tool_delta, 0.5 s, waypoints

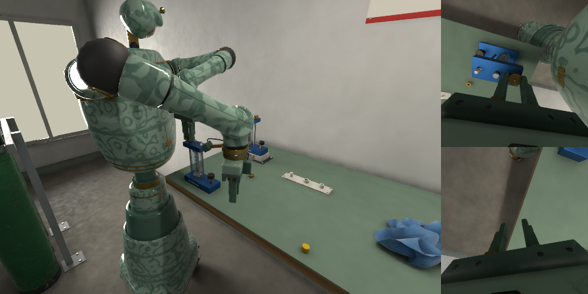R 35 352 493, -1 100 0, 24 0 97, 31. L -127 277 766, -1 100 1, -75 -1 66, 24. Base. Camera 467, 0 39 92, 100 1 0

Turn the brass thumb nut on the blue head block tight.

R500500500 L500500501501500585490 B500500500
